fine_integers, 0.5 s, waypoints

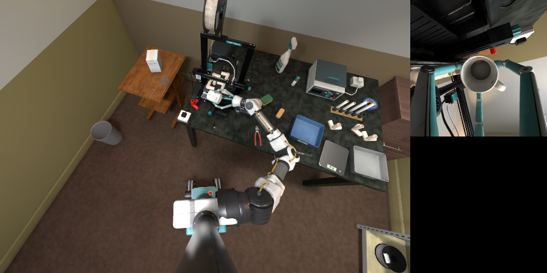R 765 -135 884, 51 78 -36, -45 60 66, 72, tips 0 -40 198, 38 22 200, -37 23 199. Base. Camera 111 -12 1786, 36 -2 -93, -6 -100 0
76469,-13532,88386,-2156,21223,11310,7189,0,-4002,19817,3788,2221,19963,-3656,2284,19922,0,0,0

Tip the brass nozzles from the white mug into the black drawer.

76055,-14278,88106,-1616,19008,12426,5744,0,-602,19017,-939,-659,18168,1149,-551,18137,8,-11,-2
